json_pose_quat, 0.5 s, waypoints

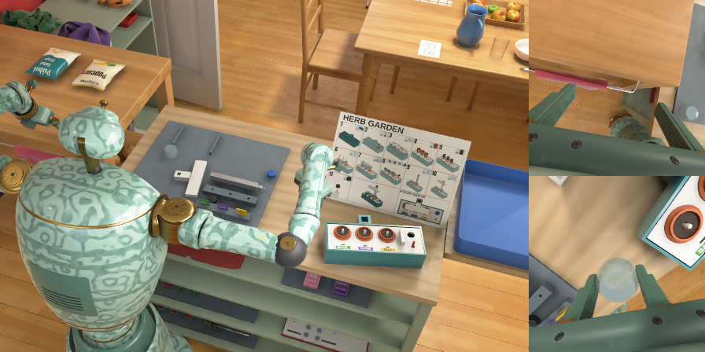R 389 -549 134, 1 2 -100, -50 -86 -2, 51. L 362 332 227, 44 -1 -90, 0 -100 1, 110. Base. Camera -713 -733 1391, 67 20 -72, 31 -95 2
{"right": {"position": [0.389, -0.549, 0.134], "rotation": [0.010, -0.965, 0.261, -0.001], "gripper": 0.051}, "left": {"position": [0.362, 0.332, 0.227], "rotation": [0.003, 0.975, 0.001, 0.224], "gripper": 0.110}, "base": [0.000, 0.000, 0.000]}

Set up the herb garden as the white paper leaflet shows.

{"right": {"position": [0.386, -0.698, 0.135], "rotation": [0.008, -0.965, 0.261, -0.006], "gripper": 0.041}}
